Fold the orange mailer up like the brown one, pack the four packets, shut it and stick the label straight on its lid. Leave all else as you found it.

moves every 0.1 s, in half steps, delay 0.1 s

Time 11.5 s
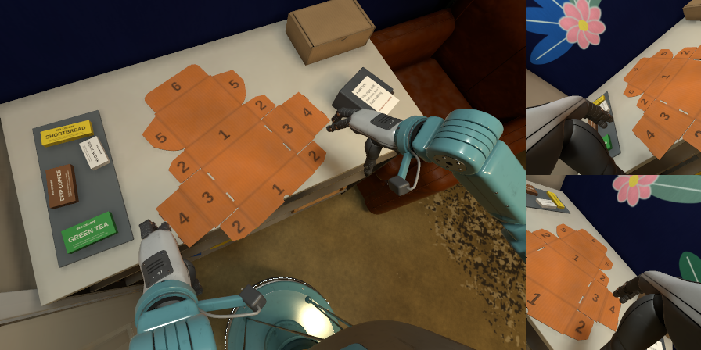C571 R554627311500600500444500583096t515488623i521606624m504606625e627608261 L473619256500600500557500418096t515512623i521394624m504394625e480625188

hold
B499495494
B496483479
B491470462
B489462453
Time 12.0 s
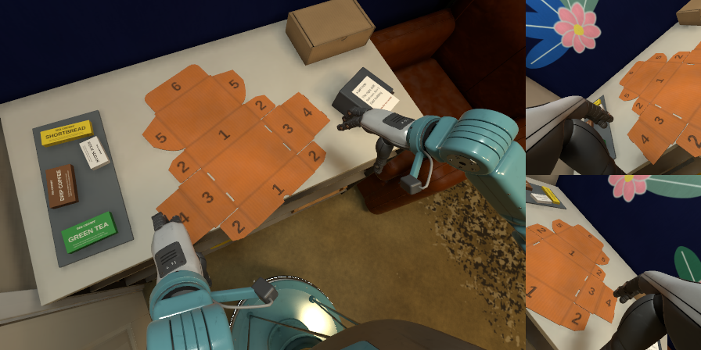C571 R564626312501600500447500585096t515488623i521606624m504606625e632608260 L480619260501600500553500415096t515512623i521394624m504394625e483625191

B489462454
B492472465
B497487484
hold
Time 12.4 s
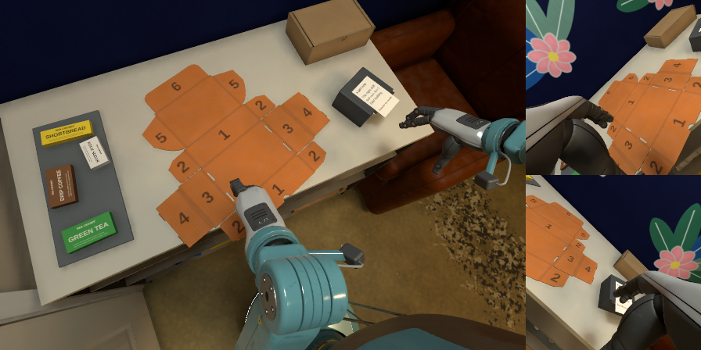C571 R596627313500600500458500591096t515488623i521606624m504606625e657608252 L506619272499600500542500409096t515512623i521394624m504394625e500625204

hold
hold
hold
hold
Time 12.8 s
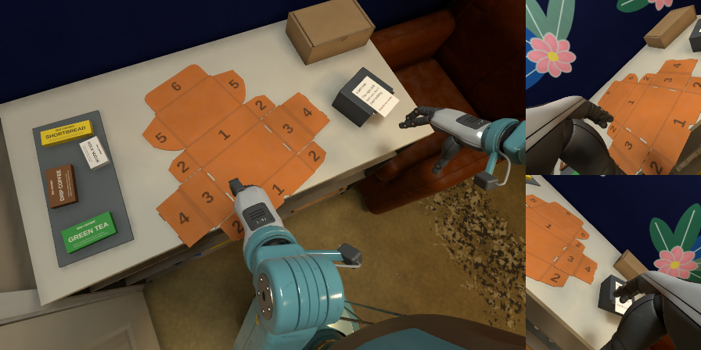C571 R594627313500600500458500591096t515488623i521606624m504606625e658608252 L505619272500600500542500409096t515512623i521394624m504394625e501625204

hold
hold
R500510500e503506503 L500510500e499510501
R500528500e507518504 L500528500e501528501
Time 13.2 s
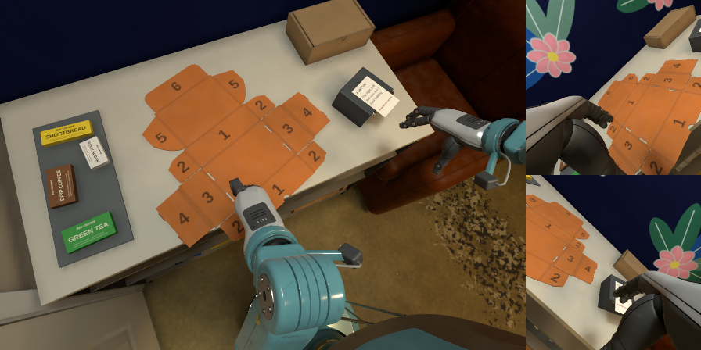C571 R594627313500600500458500591096t515488623i521606624m504606625e658608252 L505619272500600500542500409096t515512623i521394624m504394625e501625204

R500544500e507532504 L499544501e510544501
R500552500e508538503 L500550503e516550499
R500552500e507538501 L500552500e518550496
R500544500500500500500e507536504 L500548500e516548499
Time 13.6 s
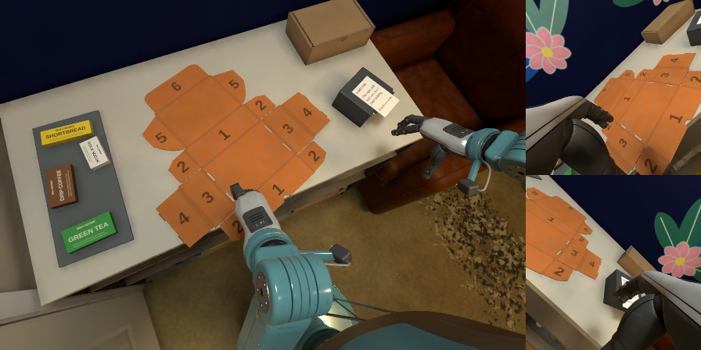C571 R594638313500600500458500591096t515488623i521606624m504606625e660616252 L505630272500600500542500409096t515512623i521394624m504394625e503636203

R500532500e507532510 L500538500499500499500e508544511
Re508516508 L500522500e501526513
L500506500
hold
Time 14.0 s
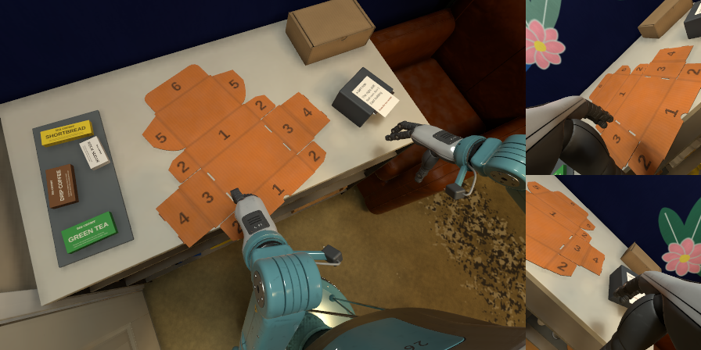C571 R594642313500600500458500591096t515488623i521606624m504606625e661620254 L505635272501600499542499409096t515512623i521394624m504394625e504642205

hold
hold
R459510532500494500500 L453522521497490500500e448498504
R418518565499486499500 L408540541496478499500e412496508
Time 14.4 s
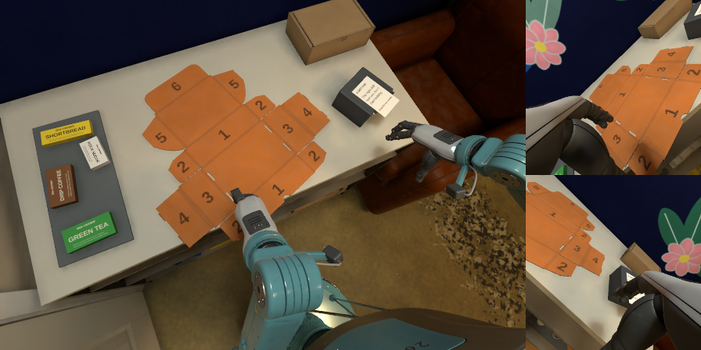C571 R593642314500600500457500590096t515488623i521606624m504606625e661620254 L504636272501600499543499410096t515512623i521394624m504394625e504642205

R395520582497482497500 L383550552496472496500e422494507
R395518582496482499500 L387550551497474497500e424488506
R398516579497484500500 L392548545496474499500e404478506
R398518579499484499500 L397550544497476497500e397468504
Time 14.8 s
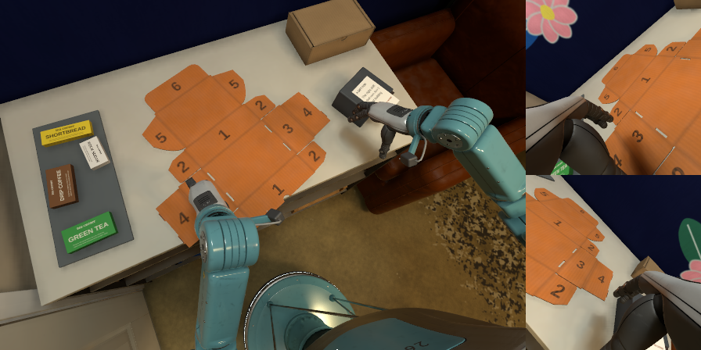C571 R570647332502600497446504584096t515488623i521606624m504606625e638624275 L478647283503600495561494421096t515512623i521394624m504394625e482638207

R397518580499482499500 L414554538499480499500e424472500
R398518579499482499500 L439556530500486500500e460486497
R401520576500484500500 L466560520
R407524573500486500500 L482558513
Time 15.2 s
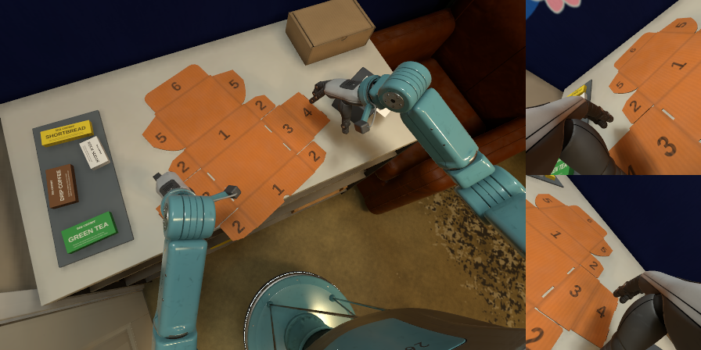C571 R551650347504600495437506577096t515488623i521606624m504606625e620621285 L465657289504600494569493428096t515512623i521394624m504394625e472635207

R424532559500488500500 L492538506500500500500
R445542544500492500500
R467554527
R482556516501498501500
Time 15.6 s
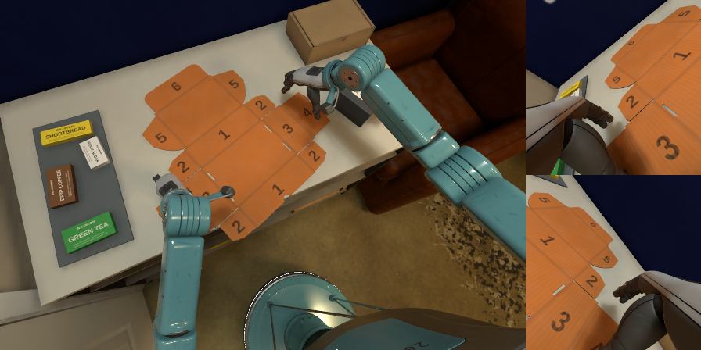C571 R536659358505600495431508572096t515488623i521606624m504606625e599614291 L463664291505600494569493428096t515512623i521394624m504394625e472635206

R493538507
R497514503
hold
hold
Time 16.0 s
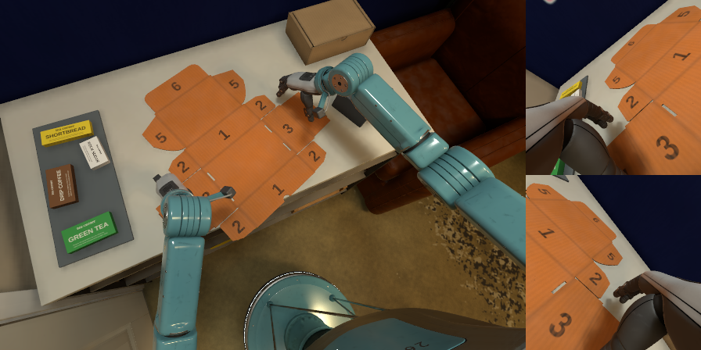C571 R535664359505600495431507572096t515488623i521606624m504606625e597614291 L463664291505600494569493428096t515512623i521394624m504394625e472635206

R501520499 L501520501
R504538499 L501538501
R504540496500502500500 L501540499
R507530490 L501530496500502500500
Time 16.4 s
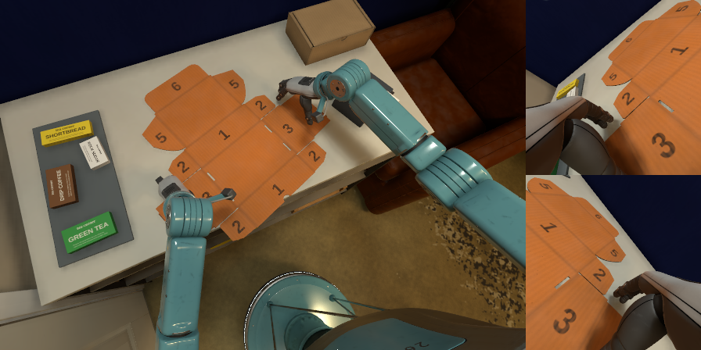C571 R535669359505600495431507572096t515488623i521606624m504606625e596615290 L463669291505600494569493428096t515512623i521394624m504394625e473636205

R516518470500508500500 L503516492500508500500
R524508453500512500500 L501508487500512500500
R528506443497514500500 L500508486499514499500
R531506441497516500500m500497501 L499506484499516499500
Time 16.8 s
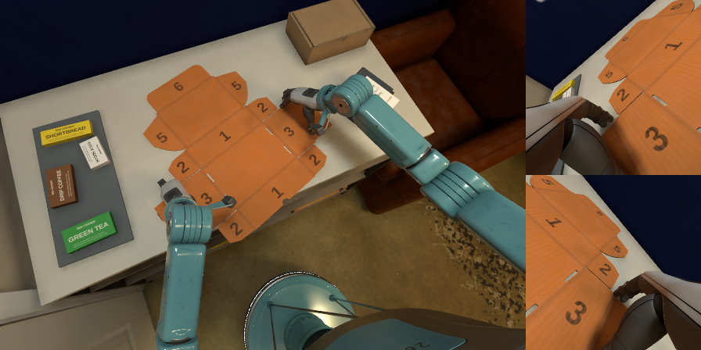C571 R539671351503600496436505577096t515488623i521606624m504608625e605623284 L463671289503600495564494423096t515512623i521394624m504390624e472637201

R530506439497516497500 L500506483499516499500m500504501
R531506438497516497500 L500506483497516497500m500505501
R531506438496516499500m500496501 L500504483497516497500m500506502
R530506439496516499500m500495501 L500504483497516497500m500507502
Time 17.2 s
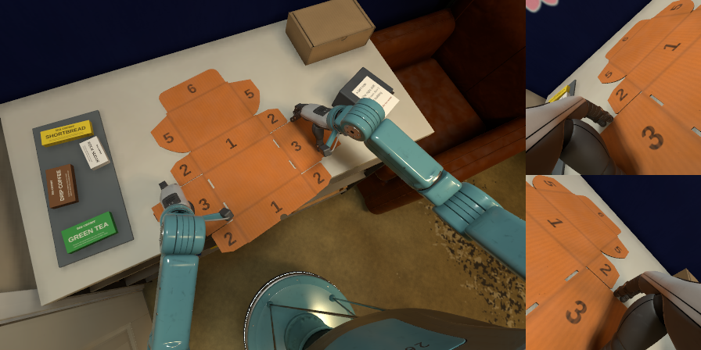C571 R545671340503600496445505583096t515488623i521606624m504609625e612629278 L463671286503600495555494417096t515512623i521394624m504390624e469637197

R530506439497516497500i500499501 L500506483497516497500
R530506439497516497500 L500506483496516499500m500506501
R528506443496514499500m500495501 L501506482496514499500m500507501
R526506449496512499500 L504506479497510497500
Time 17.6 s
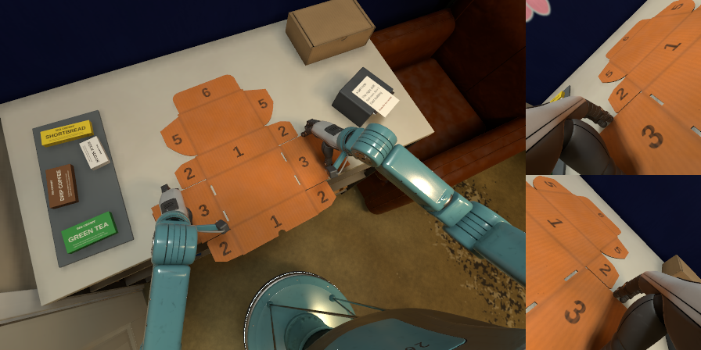C571 R551671327502600496455505589096t515488623i521605625m504607625e621635268 L463671283502600495545494411096t515512623i521394624m504393625e466636192

R521506459 L507506476497506497500
R517506469 L509506475
R510506482 L507506482m500505502
hold
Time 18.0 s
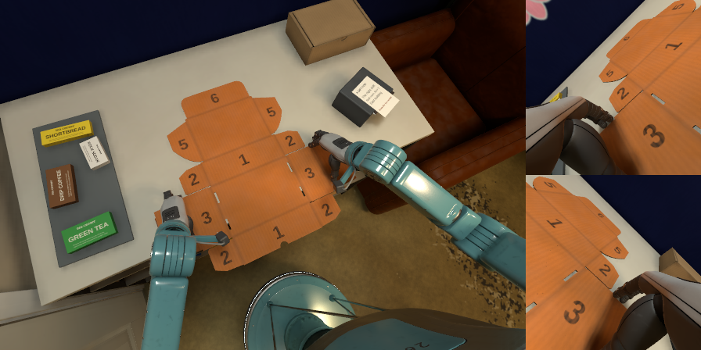C571 R554671320501600496458505590096t515488623i521605625m504606625e625636264 L464671279502600495542494409096t515512623i521394624m504393625e465637188

Ri500502499
hold
R501500499 L503502497496502499500t500498501i500503501m500506500
R506470506496490496500m501496501 L520474506496514499500t500496501m500503500
R513440516494474494500 L544446513499528499500t500493502i500504501
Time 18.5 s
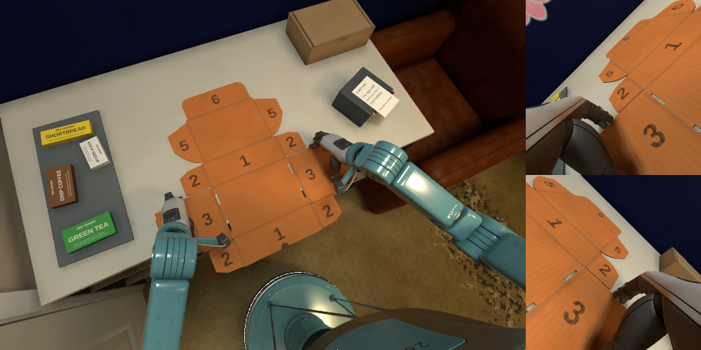C571 R555669320503600494455506589096t515488623i521603625m504604626e626636265 L466669279502600494538493408096t515511623i521396625m504397626e465637189

R523444534494452492500m500501500 L582454523501550499500t500491503i500506502m500502500
R531468548493430490500i500503499m499503499 L616486526504570499500t500491502i500506502m500504500
R535482555493420490500 L631502527504580499500t500499500i500502500m500501500
R537484557494418489500 L631504524504580499500t500492501i500506501m500502500
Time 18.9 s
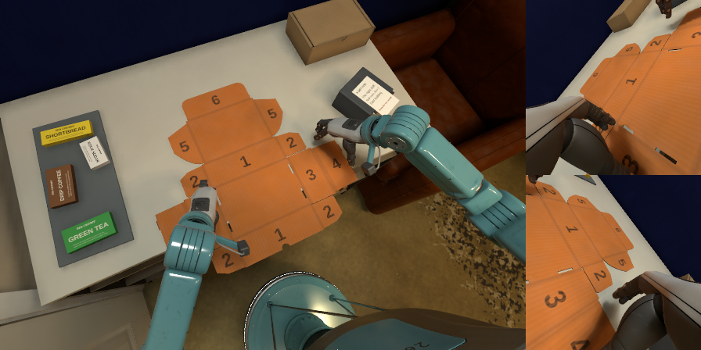C571 R560661328512599493426513566096t515488623i521603625m504605625e630628275 L484664283500600495501495400087t515502626i521402627m504399626e464635194

R535484555494418489500m500501500 L620508521504574499500t500483502i500511501m500505500
R535484555494418489500 L602516520504562499500t500485502m500505501
R537484554494418489500 L564532513503540497500t500493500i500501499m500503500
R534486548494424492500 L528540506503518497500t500518497i500483497m500496500
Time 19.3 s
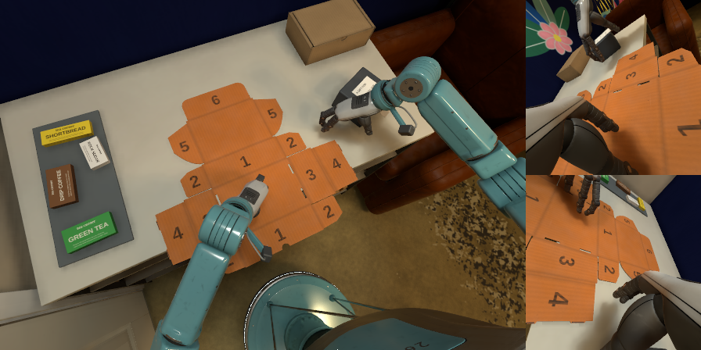C571 R568658340522597500403522512096t515488623i521604625m504606625e629616287 L507666288498600498454498411063t515488628i521417629m504404626e468634204

R518490530497452494500 L508530500m500495499
R507496510500482497500
Li500493498
R500502500500500500500 Li500497499m500498500
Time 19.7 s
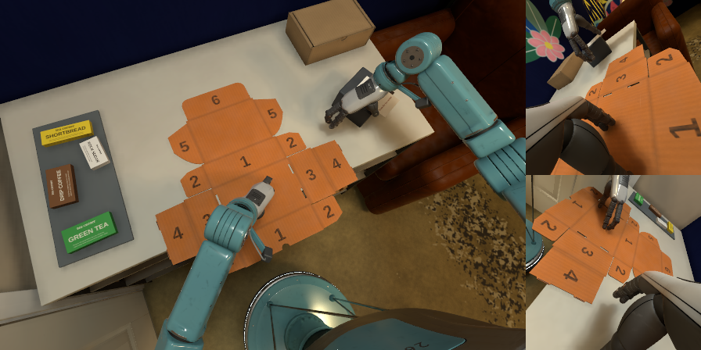C571 R571656345525597505405525484096t515488623i521604625m504606625e623609294 L509671288500600499450499414091t515506625i521401626m504400625e469635204

hold
Lm500498500
Rt504506501i501509496m500512498
Rt503516502i502510496m500521493
Rt502529503i503509496m501522492 Lm500498500
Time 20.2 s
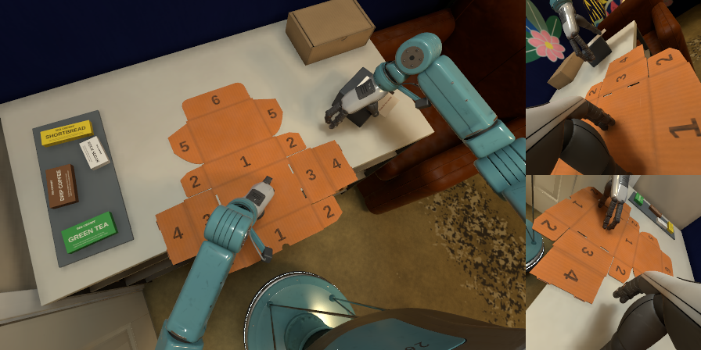C571 R571656345525597504405525484096t516489623i521605624m504609625e623609294 L509671288500600499450499413092t515507625i521401626m504399625e469635204

Rt501530501i503509496m501521490
Rt501523499i502509495m500517490
Rm500513491
Ri501508495m500510493
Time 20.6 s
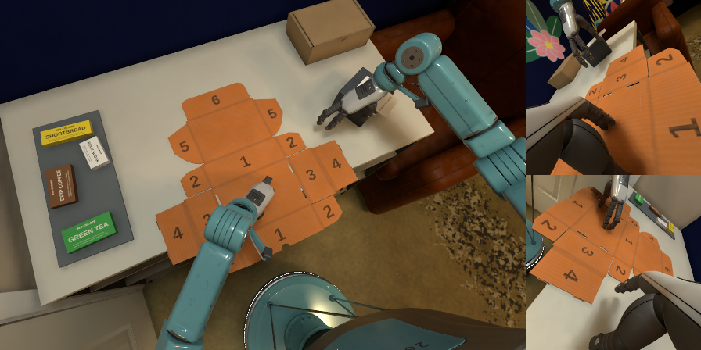C571 R571656345525597504405525484090t519523625i524616620m504639612e623609294 L509671288500600499450499413092t515507625i521401626m504399625e469635204

Ri501508495
Ri501508495m500505497
Ri500508495m500505497
Ri500508494m500505496
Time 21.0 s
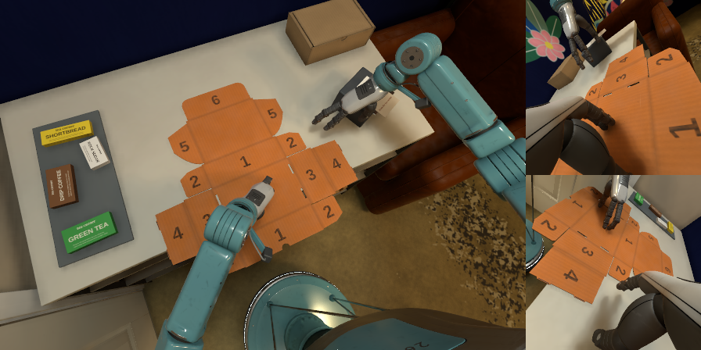C571 R571656345525597504405525484094t519526624i525621617m504648606e623609294 L509671288500600499450499413092t515507625i521401626m504399625e469635204

Ri500508494m500504496
Ri501508494m500502498
R500504500i501508494 L500502500m500499501
R500528500i501507494 L501506499508500506500
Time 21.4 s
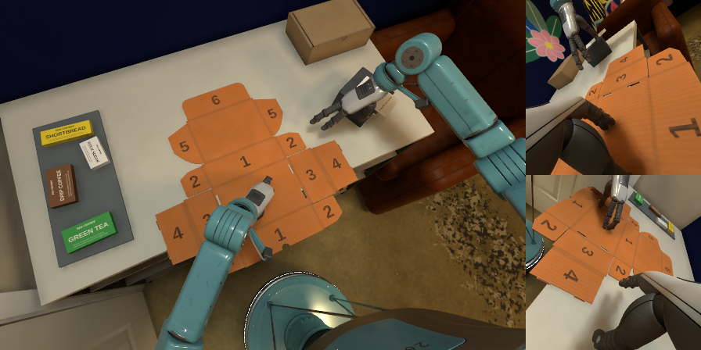C571 R571656345525597504405525484096t519526625i525628612m504653602e623609294 L509671288500600499450499413092t515507625i521401626m504399625e469635204

R500554497i501507493 L503508494520500511500
R499568496i501507493 L503508492527500513500
R499564496i501507493 L503504492530500513500t500496501m500501500
R497540497t502500500i501507493 L503504492530500513500t500489503i500502501m500503500
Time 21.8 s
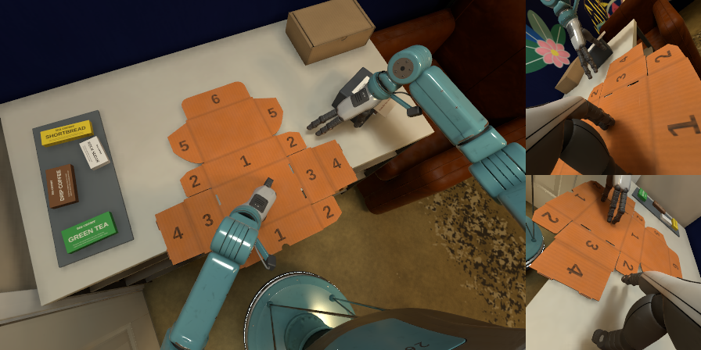C571 R571665345525597504405525484096t519526625i526635606m504653602e621612292 L509671288493599512450507414093t515508624i521401626m504398626e469637199

R496514499i501507493 L503504492527500513500t500483503i500507502m500506500
R484502493i501506493 L503504494520500509500t500482503
R469500486t502500500 Lt501485502m500504500
R459500482 Lt501493501i500501500m500501500
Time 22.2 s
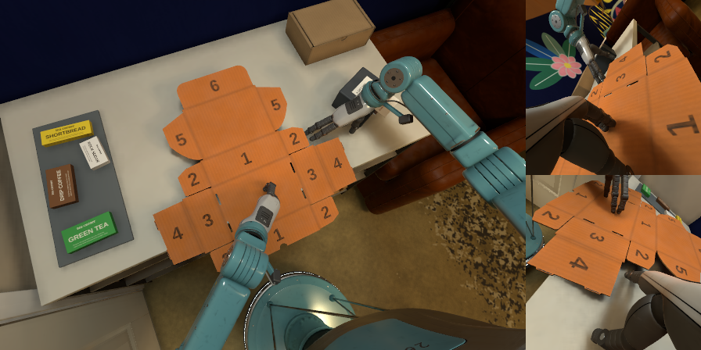C571 R570670344525597504405525484096t521526625i527642599m504653602e620614291 L510671287485595529449518416080t514499626i521405627m504403626e471639190

R458498483t502499500 L499508504497500497500t501499500i500499500
R466492494t502499500 L496512507483500491500t501502500i500497500m500499500
R475484503i500505494 L494516511466500486500t501504499i500496499m500497500
R473474499i500506492 L493522513456500482500t501505499i500496499
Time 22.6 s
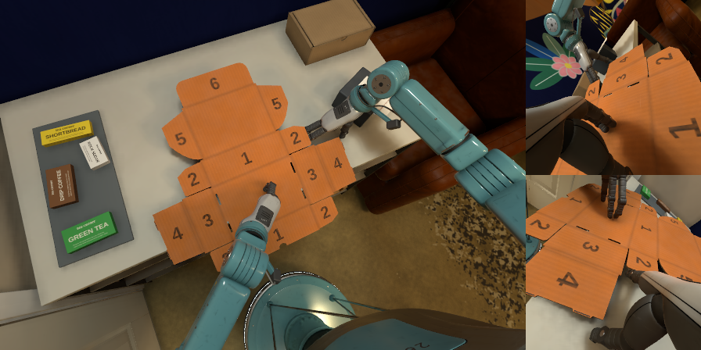C571 R561669341525597505405525484096t523525625i527644597m504653602e615614291 L510671288488597523449514415078t514497627i521405627m504404626e470638196

R470466493i500505492 L491526511458500480500t501506499i500495499
R463468486i500505492 L493526504473500487500t501505499m500495500
R458476483i501505492 L494524497487500496500t501505499
R455484480
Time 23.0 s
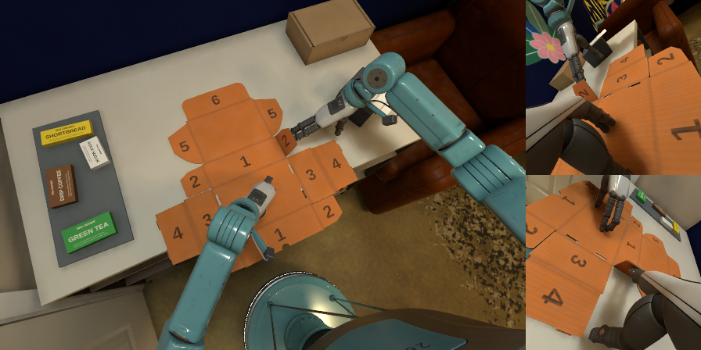C571 R556663339525597505405526484096t524525625i527648592m504653602e613613292 L510671289499600501450500413083t514501626i521401626m504406625e469635204

R453492482t500499501i502503494 Lt501504499
R452506480t500498501i502499501 Lt501504499i500499500
R455516483t500497501i502496506
R462522484t499498500i500496506m500501498
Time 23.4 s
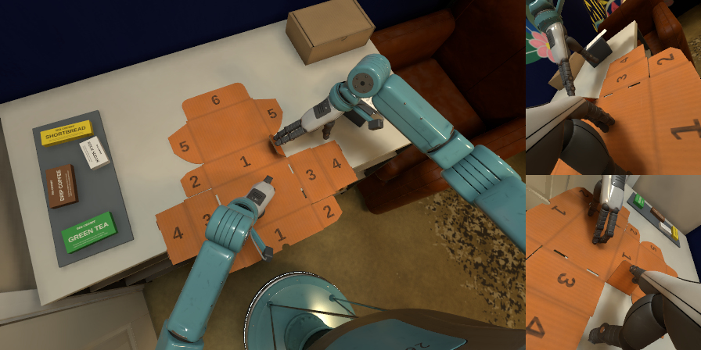C571 R546662335525597505405525484096t524523625i528651587m504653603e608614292 L510671289500600501450500413085t515503625i521400626m504405624e469635204

R470526487t499498501i499497504m500502498
R477530491t500498500i498499501m501503497
R483528494t500499500
R492518497t499500500m501500500
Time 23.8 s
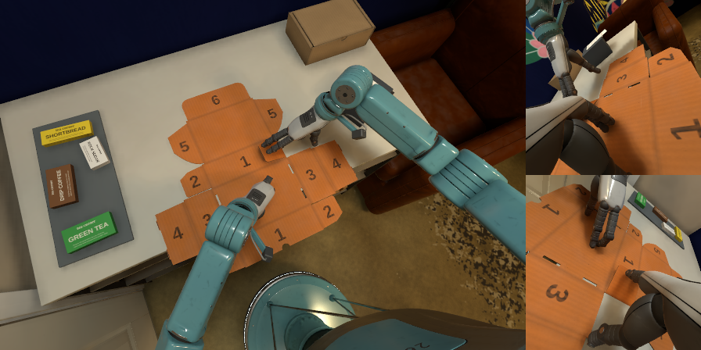C571 R539667331525597504405525484096t523520626i527643597m504655600e602616290 L509671289500600501450501413086t515504625i521400626m504405624e469635204

R497506500t500501500m500499500
Rt501502500m500501498
Rm500500499
Rm499497503
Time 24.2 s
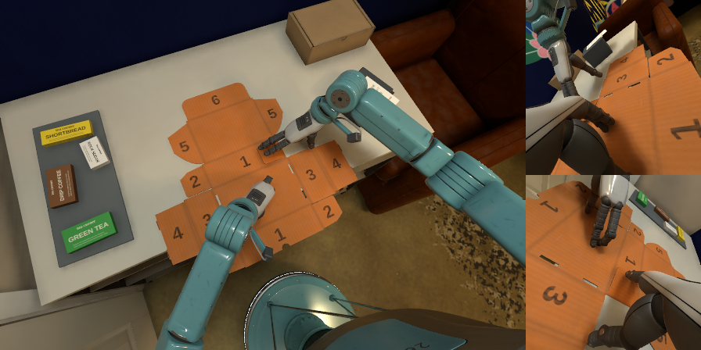C571 R538669331525597505405525484096t523521626i526643598m505655599e602616290 L509671289500600501450501413086t515504625i521400626m505405624e469635204

R499502501m499494506
Rm499493508 L499502501500500500500
Rm500494508
Rm500495507 L500502503
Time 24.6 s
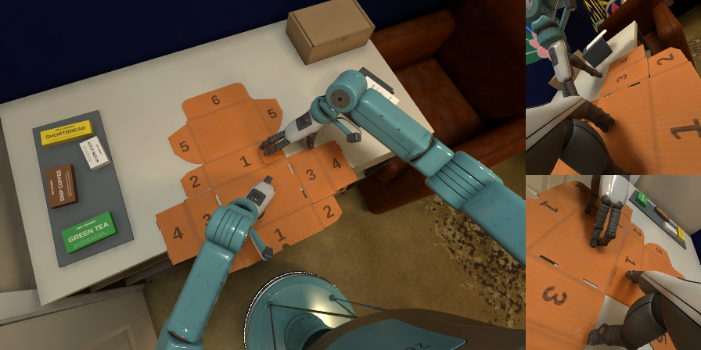C571 R538669331525597505405525484096t524522626i526643598m504652603e602616290 L509671289500600501450501414088t515505625i521400626m504403625e469635203

R503502500500500497500t500501499m500497504 Lm500498500
Rt500502499m500501500
Rm500503497 L500500500500500500500
Rm500506491
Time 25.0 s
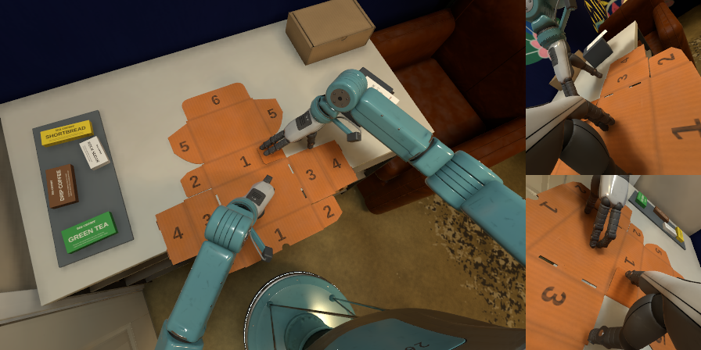C571 R538668331524597505405525484096t524524625i526643598m504652604e602616290 L509671289500600501450501413090t516506625i521400626m504401625e469635204

Rm500506491
Rm500506491
R500494500m500502496
R507460496m500497504 Lt500502500i500498499m500499500
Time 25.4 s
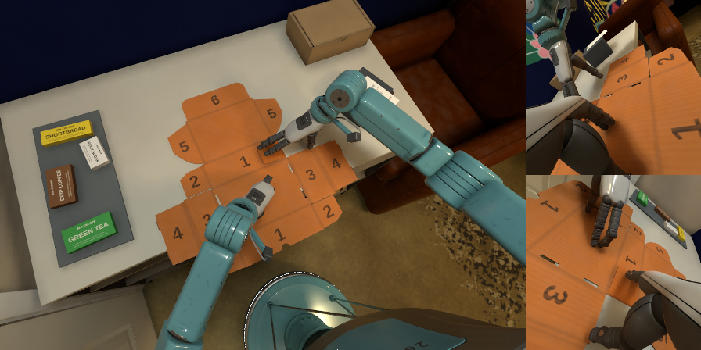C571 R538669331525597504405526484096t524525625i526643598m504658596e602616290 L509671289500600501450501413091t516506625i521400626m504399625e469635203

R516424493m500491511 Lt500503499i500497499m500498500
R523406492m500493510 Lt500503499i500496499m500497500
R530410487t500498501m500498504
R552438470499502501500m500501499
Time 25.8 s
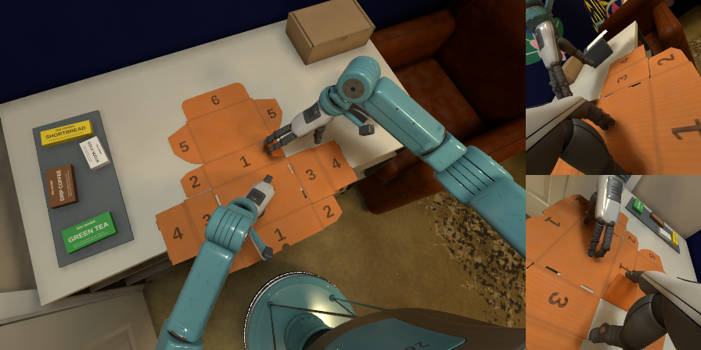C571 R542653330525597505405526484096t524524625i526643598m504651604e608613293 L509671289500600501450501413096t516509624i521399626m504397625e469635203

R578470451497504503500m500501498 L500500500
R593498432497506506500t499501499m500501498 L500492497496500501500
R598518420499508507500t499503499m500504495 L496484499493506501500t500501500
R588538410499508510500t500502499m500505494 L486490528497536503500
